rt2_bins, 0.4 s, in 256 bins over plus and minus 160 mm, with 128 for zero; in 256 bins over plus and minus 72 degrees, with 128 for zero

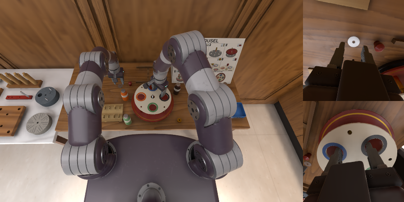R 462 -43 110, 1 1 -100, -71 -71 -1, 62. L 576 223 49, -1 0 -100, -1 -100 0, 44. Base. Head 0 62. Camera 9 1 843, 47 0 -88, 0 -100 0

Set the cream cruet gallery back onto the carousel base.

0 128 128 122 128 128 128 109 128 128 128 128 128 128 136 128 128 128 128 128
